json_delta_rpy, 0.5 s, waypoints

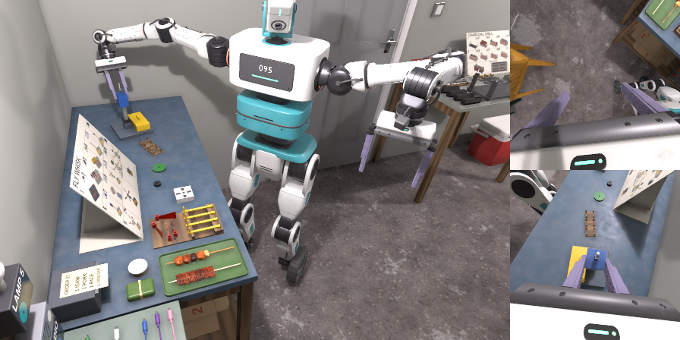R 152 -704 176, 24 44 -86, 87 -49 0, 42. L 351 473 325, 0 0 -100, 0 -100 0, 128. Base. Camera 1170 453 871, -72 -33 -60, -45 89 5

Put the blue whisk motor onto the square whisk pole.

{"right": {"position": {"x": -0.1, "y": -0.1, "z": -2.1}, "rotation": {"roll": 0.0, "pitch": -0.1, "yaw": 0.3}, "grip": 0.43}, "left": {"position": {"x": 0.1, "y": -0.5, "z": 0.3}}}
